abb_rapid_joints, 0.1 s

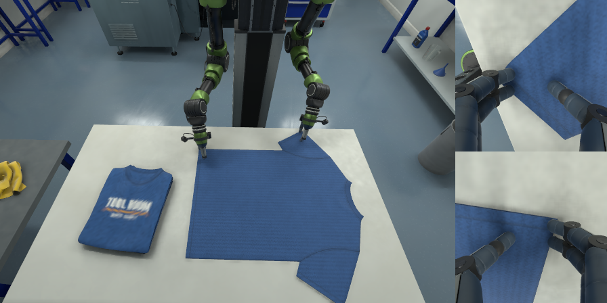R joints 14 -15 110 20 -62 148, 418 -274 820, -2 0 -100, -97 -24 2, 39, tips 0 -28 145, 12 28 146, -12 28 146. L joints 8 -33 122 19 -54 150, 308 226 820, -2 0 -100, 96 -28 -2, 40, tips 0 29 145, 12 -27 146, -12 -27 146. Torso joints 681. Base. Camera 1029 -154 1677, -58 0 -81, 0 100 0
T_ROB_R: MoveAbsJ [14.2,-15.2,110.5,19.5,-61.5,148.0], vmax, fine, tool0;
T_ROB_R: g_MoveTo 39.1;
T_ROB_R: Set_thumb [0.0,-28.5,145.0];
T_ROB_R: Set_index [11.5,27.7,146.4];
T_ROB_R: Set_middle [-11.5,27.7,146.4];
T_ROB_L: MoveAbsJ [8.2,-33.3,122.3,18.6,-54.4,149.5], vmax, fine, tool0;
T_ROB_L: g_MoveTo 39.5;
T_ROB_L: Set_thumb [0.0,29.1,145.3];
T_ROB_L: Set_index [11.5,-27.5,146.3];
T_ROB_L: Set_middle [-11.5,-27.5,146.3];
Set_torso [680.8];
Set_base [0.0,0.0,0.0];

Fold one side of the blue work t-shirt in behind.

T_ROB_R: MoveAbsJ [14.3,-15.2,110.3,19.6,-61.3,147.9], vmax, fine, tool0;
T_ROB_R: g_MoveTo 39.4;
T_ROB_R: Set_thumb [0.0,-28.7,145.1];
T_ROB_R: Set_index [11.5,27.6,146.6];
T_ROB_R: Set_middle [-11.5,27.6,146.6];
T_ROB_L: MoveAbsJ [8.2,-33.2,122.0,18.6,-54.2,149.5], vmax, fine, tool0;
T_ROB_L: g_MoveTo 39.4;
T_ROB_L: Set_thumb [0.0,29.1,145.0];
T_ROB_L: Set_index [11.5,-27.8,146.4];
T_ROB_L: Set_middle [-11.5,-27.8,146.4];
Set_base [-0.3,0.0,0.0];
